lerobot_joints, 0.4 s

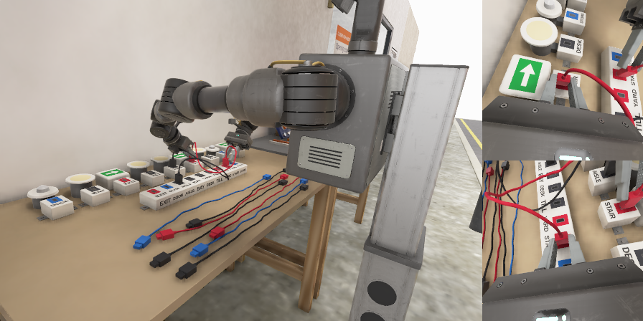R joints 90 44 -112 96 -29 25 60, 542 -158 69, 0 72 -69, 100 1 0, 23. L joints 85 -3 -114 37 -27 44 67, 687 -82 69, 1 -73 -68, -100 0 -1, 23. Torso joints 745. Base. Camera -130 756 400, 53 -80 -28, -82 -57 7
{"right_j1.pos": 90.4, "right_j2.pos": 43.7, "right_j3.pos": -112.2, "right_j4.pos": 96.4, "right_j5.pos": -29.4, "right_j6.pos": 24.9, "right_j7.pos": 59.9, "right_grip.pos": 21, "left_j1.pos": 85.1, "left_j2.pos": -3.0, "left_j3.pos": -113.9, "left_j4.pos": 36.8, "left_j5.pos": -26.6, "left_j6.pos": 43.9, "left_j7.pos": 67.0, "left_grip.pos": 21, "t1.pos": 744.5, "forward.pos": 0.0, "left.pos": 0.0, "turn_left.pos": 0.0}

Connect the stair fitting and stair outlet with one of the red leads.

{"right_j1.pos": 89.2, "right_j2.pos": 42.1, "right_j3.pos": -112.9, "right_j4.pos": 94.1, "right_j5.pos": -29.8, "right_j6.pos": 24.7, "right_j7.pos": 59.1, "right_grip.pos": 0, "left_j1.pos": 83.0, "left_j2.pos": -6.6, "left_j3.pos": -117.2, "left_j4.pos": 29.2, "left_j5.pos": -25.9, "left_j6.pos": 48.1, "left_j7.pos": 67.2, "left_grip.pos": 0, "t1.pos": 743.4, "forward.pos": 0.0, "left.pos": 0.0, "turn_left.pos": 0.0}
